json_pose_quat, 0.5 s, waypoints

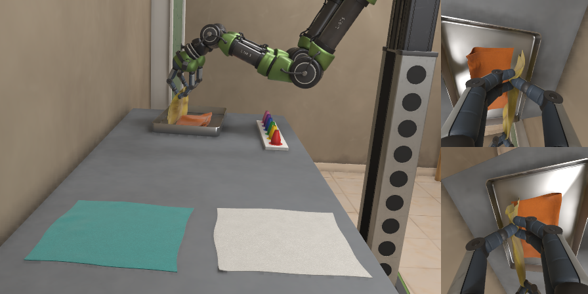R 685 -77 126, 19 0 -98, -98 5 -19, 0, tips 0 -4 140, 12 6 144, -12 6 144. L 685 115 127, 19 0 -98, 98 5 19, 0, tips 0 4 141, 12 -7 144, -12 -7 144. Base. Camera 398 1665 397, 8 -96 -28, -99 -10 5
{"right": {"position": [0.685, -0.077, 0.126], "rotation": [0.069, -0.685, 0.723, -0.066], "gripper": 0.000, "thumb": [0.000, -0.004, 0.140], "index": [0.012, 0.006, 0.144], "middle": [-0.012, 0.006, 0.144]}, "left": {"position": [0.685, 0.115, 0.127], "rotation": [0.071, 0.687, 0.720, 0.066], "gripper": 0.000, "thumb": [0.000, 0.004, 0.141], "index": [0.012, -0.007, 0.144], "middle": [-0.012, -0.007, 0.144]}, "base": [0.000, 0.000, 0.000]}

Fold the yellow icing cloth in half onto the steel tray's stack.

{"right": {"position": [0.661, -0.078, 0.103], "rotation": [0.094, -0.683, 0.719, -0.089], "thumb": [0.000, 0.013, 0.130], "index": [0.012, -0.009, 0.136], "middle": [-0.012, -0.010, 0.136]}, "left": {"position": [0.660, 0.115, 0.104], "rotation": [0.075, 0.687, 0.720, 0.071], "thumb": [0.000, -0.014, 0.130], "index": [0.012, 0.008, 0.136], "middle": [-0.012, 0.010, 0.136]}, "base": [0.000, -0.001, 0.000]}
